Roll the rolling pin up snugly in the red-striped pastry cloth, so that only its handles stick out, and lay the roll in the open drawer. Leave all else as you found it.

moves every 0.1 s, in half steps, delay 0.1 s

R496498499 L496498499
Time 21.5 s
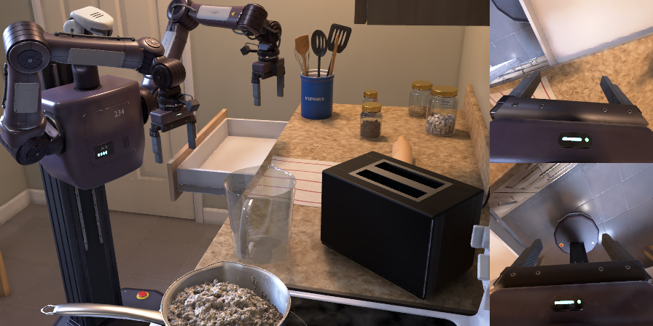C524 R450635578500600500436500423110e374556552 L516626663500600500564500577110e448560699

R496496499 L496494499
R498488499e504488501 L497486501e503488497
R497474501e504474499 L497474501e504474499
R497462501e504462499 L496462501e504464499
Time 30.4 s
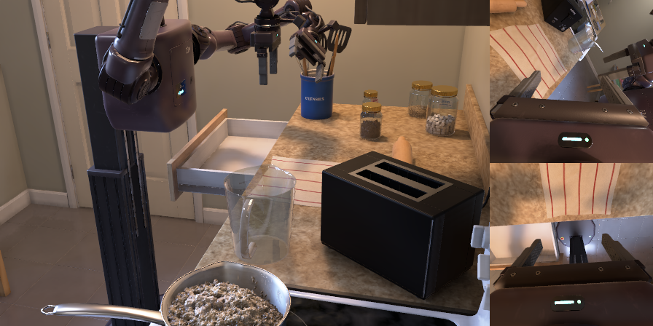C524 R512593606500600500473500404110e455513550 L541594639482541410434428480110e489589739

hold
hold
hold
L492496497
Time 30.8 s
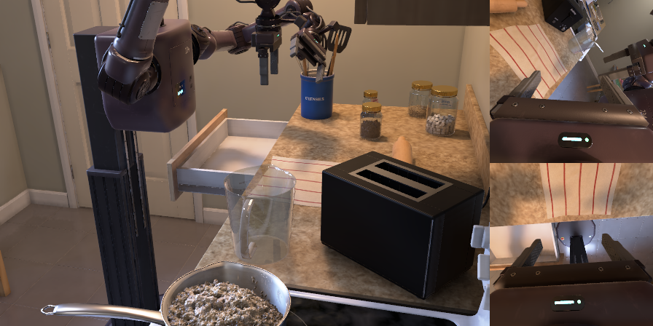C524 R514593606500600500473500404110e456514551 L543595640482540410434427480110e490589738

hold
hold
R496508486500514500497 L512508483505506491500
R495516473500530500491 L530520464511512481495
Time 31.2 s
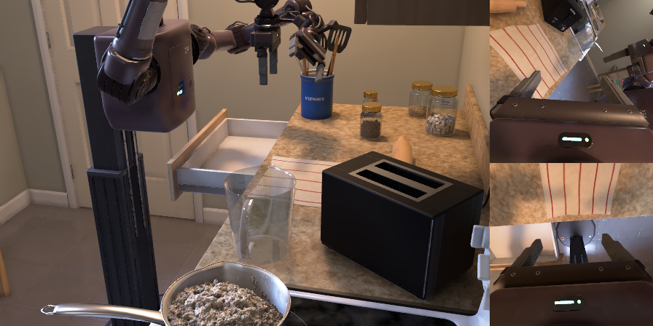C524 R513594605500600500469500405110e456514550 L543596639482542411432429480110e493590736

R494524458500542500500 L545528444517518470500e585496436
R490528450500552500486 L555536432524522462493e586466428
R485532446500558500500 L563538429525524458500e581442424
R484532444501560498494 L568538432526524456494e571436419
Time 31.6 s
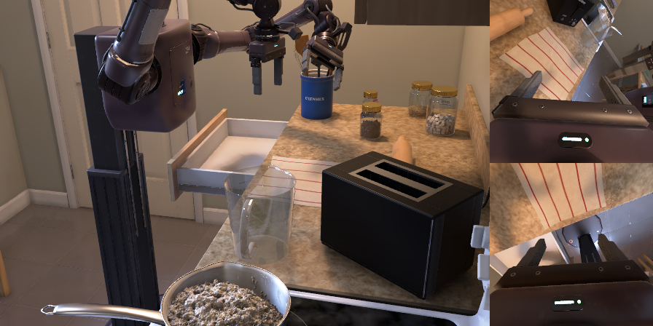C524 R512600595500600500436500423096e457518540 L555603625481560422414452484103e511584721

R485534444501560498500 L572540438526522456500e559434415
R485534444500560500494 L578542440526522456497e549428413
R488534443500562500500 L583542444524522455500e539426406
R488534443500562500494 L585542445523522457497e533444397
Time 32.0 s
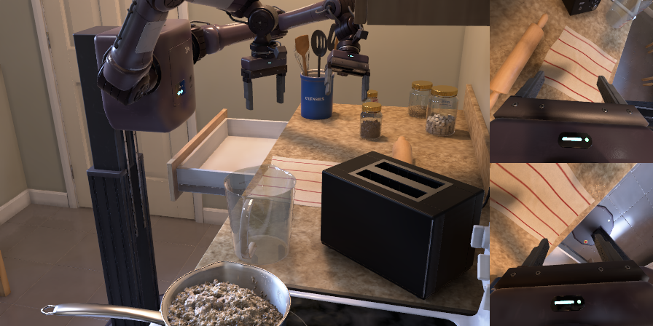C524 R509608583500600500408500460084e456523528 L573613612491578438401485496097e521569702

R486534442500560500500 L586542447523522457500e529462387
R485534444500558500495 L587542450523522457500
R487532447500558500500 L587540452522522461500
R489528452500556500497 L583538457519520462496
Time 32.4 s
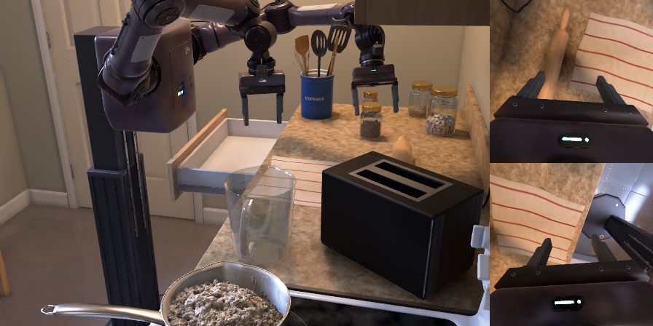C524 R507615570500600501400500504073e454530518 L592622601506588453402514513094e526562677

R490524461498544499500 L567532466515516469500
R492518474498532499500 L546524476512512479500
R493508489500518500500 L523512489505506487500
hold
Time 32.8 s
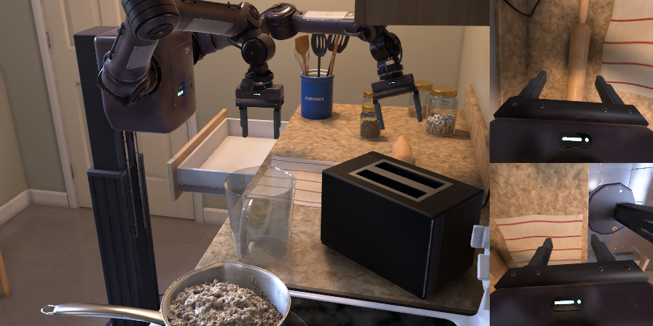C524 R506620564500600500405500530070e452534513 L604627595518590460408529525090e525563662

L497502503
hold
hold
hold
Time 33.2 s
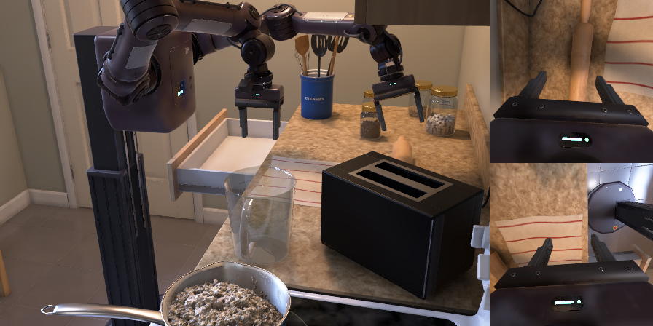C524 R506620564500600500405500530070e452534513 L604627595518590460408530524090e525564662

hold
L492500504
hold
R497498503
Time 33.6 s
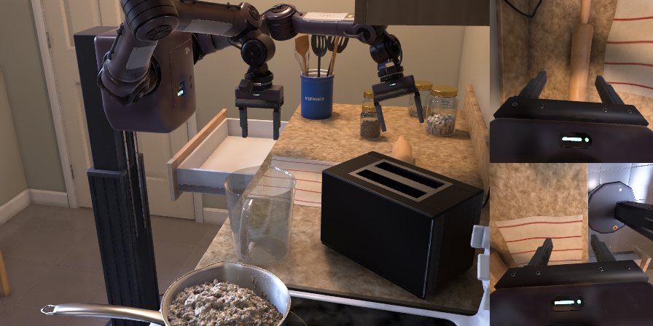C524 R506620564500600500405500530070e452534513 L604627595518590460408530524090e525564663

hold
hold
L497522503502500501500
R497498501 L499546504502500501497
L499562504501500503500
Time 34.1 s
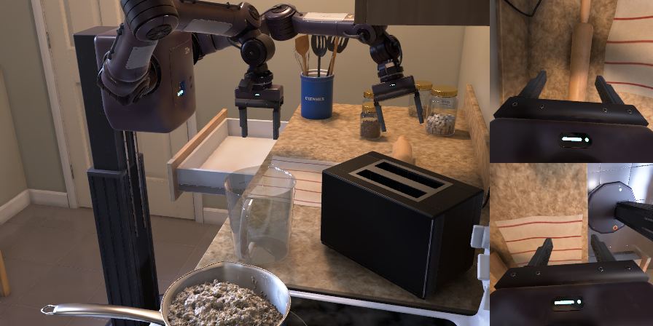C524 R505619564500600500405500530070e452534513 L604631595518590460407529525090e526566662

L499566504503500503500
L497568503
L497566501502500501496
L499558502
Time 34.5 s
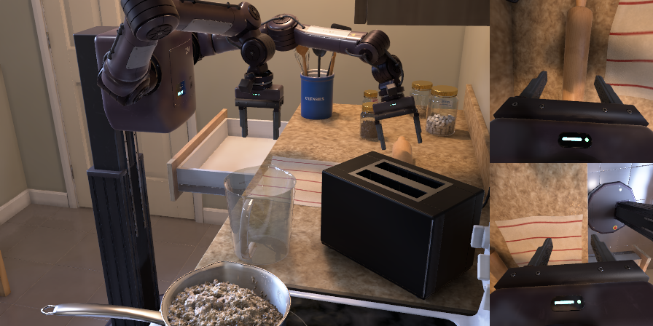C524 R506619564500600500405500530070e452534513 L605645595516591462407527525083e526574658

L499548496502498501497
L500540494
L499532491500500500500
L497516497
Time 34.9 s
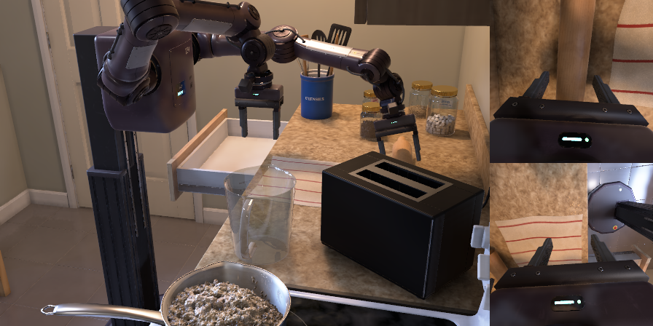C524 R505619564500600500405500530070e452534513 L606657594515592463407526525080e524581650

hold
hold
L494498504500500500460
L494498504500500500460
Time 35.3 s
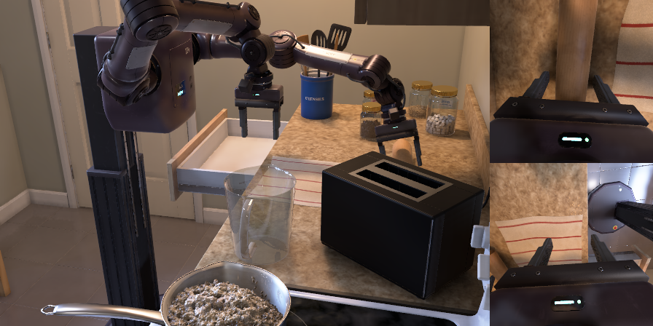C524 R505619564500600500405500530070e452534513 L606657593515592463407526525080e524582649

L492498504500500500460
L492498504
L492498504498500499460
L492498504498500499460
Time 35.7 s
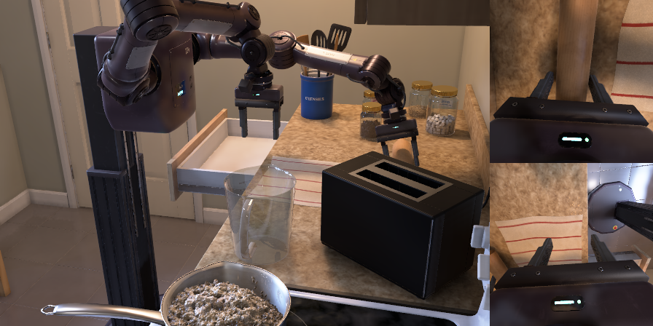C524 R505619564500600500405500530070e452534513 L606658593515592463407526525056e524582649

L492498504500500500490
L492498504500500500490
L492498504500500500490
hold
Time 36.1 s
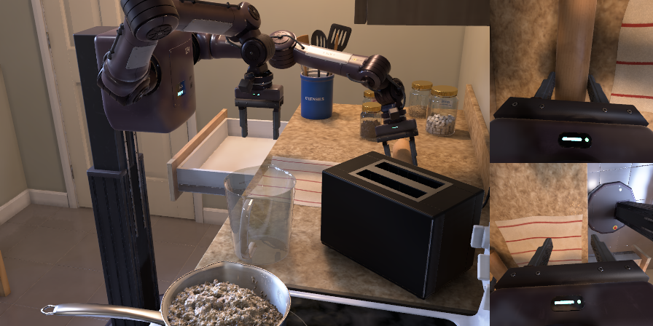C524 R505619564500600500405500530070e452534513 L606658593515592463407526525055e524582649

hold
hold
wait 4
L491496507
hold
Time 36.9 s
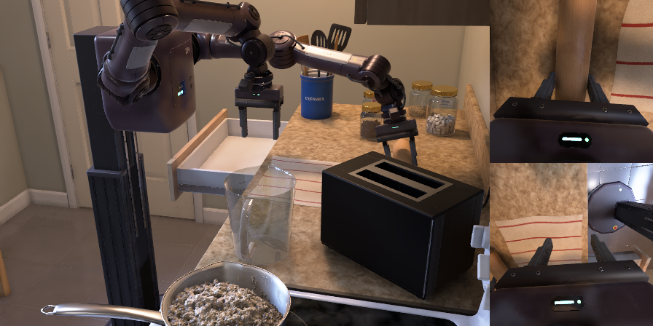C524 R505619564500600500405500530070e452534513 L606658593515592463407526525055e524581649

L492496506
hold
hold
R497504503500500500497e506496506 L486474504
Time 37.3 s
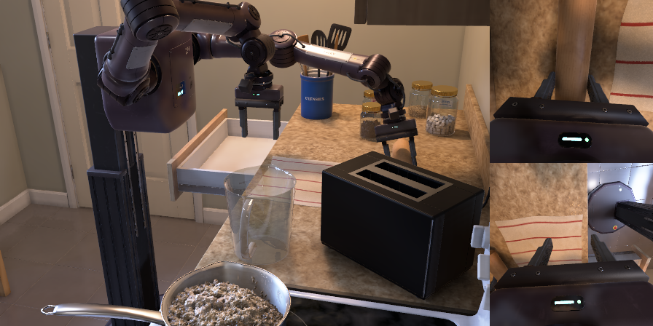C524 R505619564500600500405500530070e452534513 L606658593515592463407526525055e524581650

R495510502500500500492 L478454501498498499500
R494512504 L460446501498498499500
R492512506 L439450500e513480572
R493516508 L425456497e507492570
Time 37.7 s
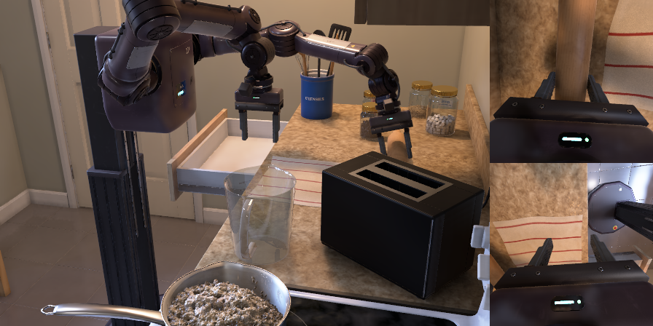C524 R505622564500600500405500530062e452534513 L599648593516592463406526524055e527574664

R494520506498500499495 L410470492497504501500e504494569
R494526506500500500487 L398482490
R491530507 L394490489500504500500
R491530507500500500493 L394496489500504500500
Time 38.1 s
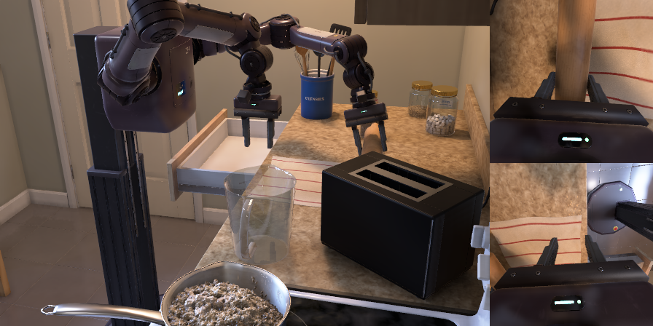C524 R504628566500600500405500530049e455536513 L578644591516591462407526526055e527574680

R491532507 L392498488499504502500
R493530508500502500495 L394498489
R494526506 L396500489499504502500
R494522506498500499496 L400508491
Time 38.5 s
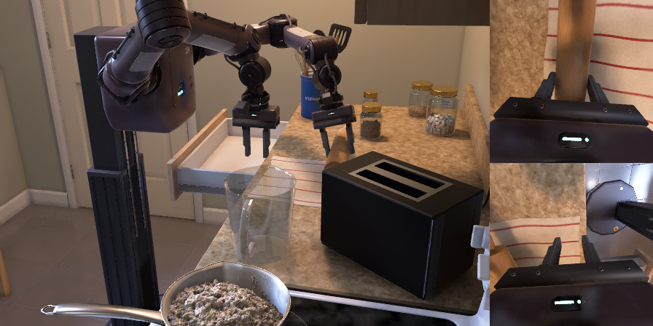C524 R503635567500600500405500530037e458538513 L556645589514591462407526527055e527575686

R492520506 L404520490500502500500
R494516504501500498497 L420528493500502500500
R495514502 L446532496
R497508503500500500500 L471526498
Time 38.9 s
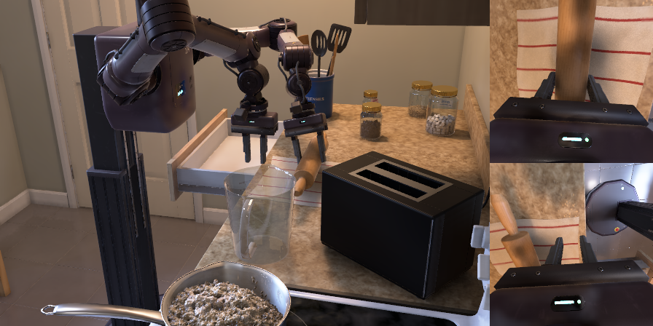C524 R502639568500600500405500530030e460540513 L539651587514591462408526528055e527579687

L489512501
hold
R497498501 L497494501
hold
